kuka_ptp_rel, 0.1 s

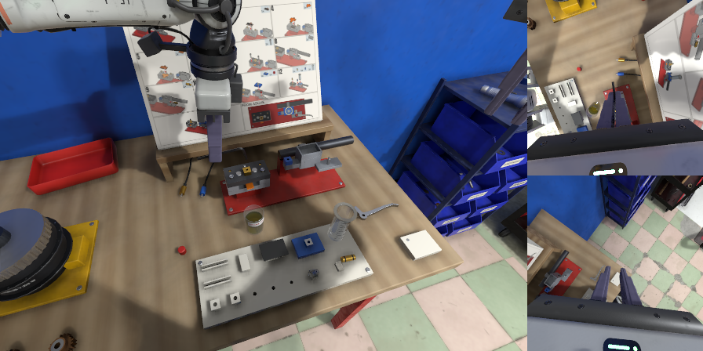R joints 123 59 -95 103 -83 108 -92, 452 -346 287, 19 -18 -97, -71 -70 0, 22. L joints 111 15 -110 77 -69 88 -25, 509 96 148, -2 12 -99, 99 15 -1, 4. Torso joints 335. Base. Head 0 48. Camera 149 0 482, 67 0 -74, 0 -100 0

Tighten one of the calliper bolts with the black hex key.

R: PTP_REL {A1 0.01, A2 -0.05, A3 0.00, A4 -0.01, A5 0.01, A6 0.01, A7 0.04}
L: PTP_REL {A1 -0.07, A2 0.03, A3 -0.16, A4 -0.50, A5 2.08, A6 0.47, A7 7.78}
L: GRIP(0.0)
